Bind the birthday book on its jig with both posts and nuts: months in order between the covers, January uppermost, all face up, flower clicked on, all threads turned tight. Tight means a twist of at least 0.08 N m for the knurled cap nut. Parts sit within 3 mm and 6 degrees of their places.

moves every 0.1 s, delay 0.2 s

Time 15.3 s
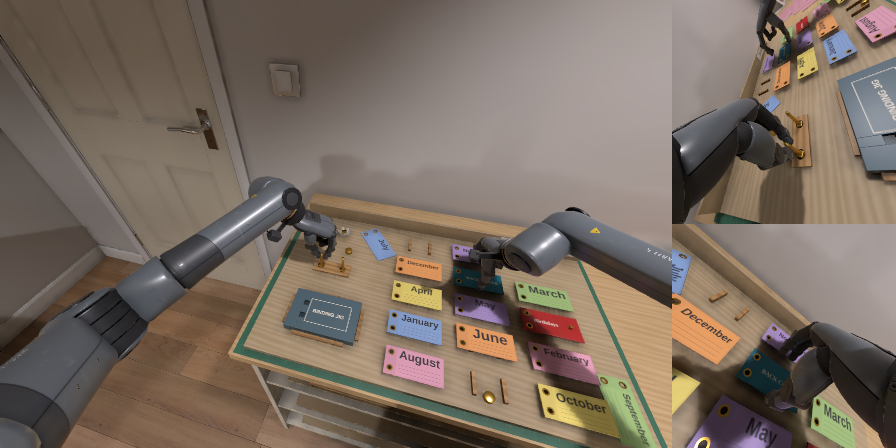C543 R591641361500600500526500597064t517507624i527587625m506587625r487540567e624567261 L491639375500600500401500483000t516461624i524444625m506456574r487460566e420592298

L500499500m500500497r500500497
L500495500t504490497m500500497r500500497
L500489500t504492498i500508497m500500497r500500497
L500483499t504495499i500505498m500500497
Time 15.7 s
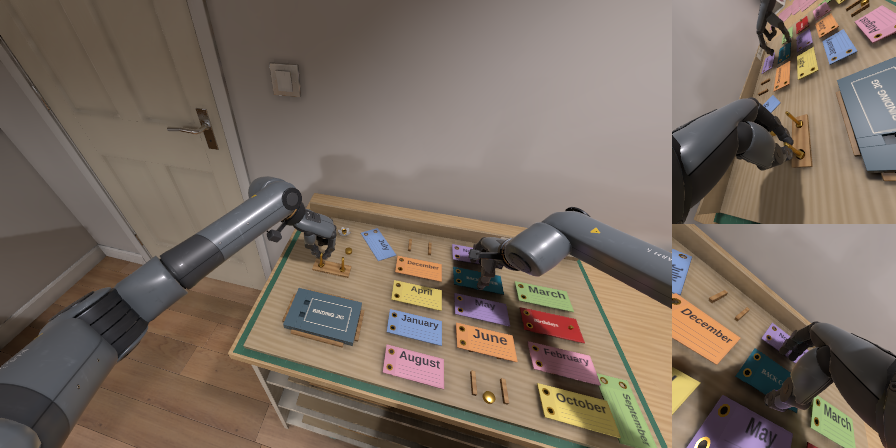C543 R591641361500600500526500597064t517507624i527587625m506587625r487540567e624567261 L491639375500600500401500483000t515461623i524445625m506456570r487460562e420592298

L499480496499499500500t503496499i500504498m500500497r500499498
L497484485498498502500m500500499r500498500
L496490473496498506500
L495496462494496510500i500506498
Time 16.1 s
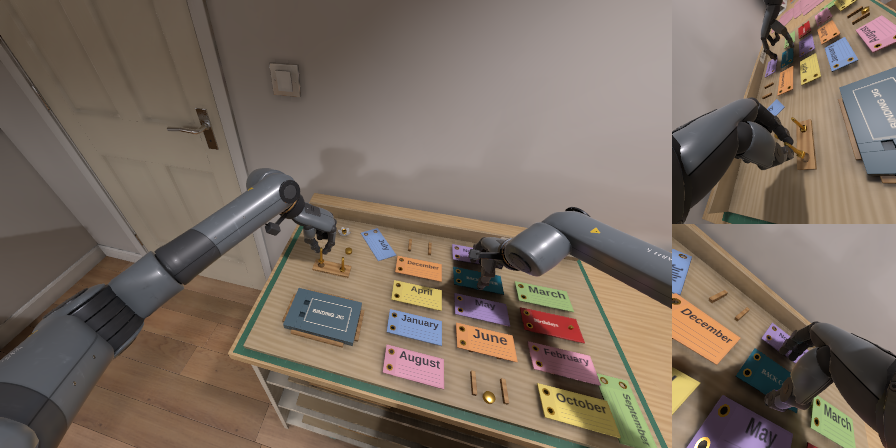C543 R591641361500600500526500597064t517507624i527587625m506587625r487540567e624567261 L491634374500600500401500483000t516461624i524444625m506456567r487460559e418590299

L495499455492493513500t502494498i499507498
L494500453491492515500t502493498i499508498m500500499r500500499
L494501455491493515500t502492497i499509497m500499498r500500498
L495503460492495513500t502491497i499510496
